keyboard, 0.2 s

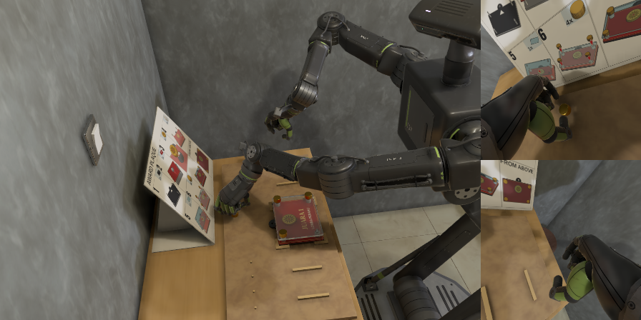R 35 863 1276, -1 100 0, -68 -1 73, 21, tips 17 22 106, 17 72 108, 7 43 74, -10 41 65, -21 39 60. L -130 963 1030, 0 100 1, 92 -1 39, 21, tips 16 -22 106, 17 -72 108, 6 -43 74, -10 -40 66, -21 -39 59. Base. Camera 992, -7 59 80, 99 11 0

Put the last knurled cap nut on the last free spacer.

L> f1 s1 x1
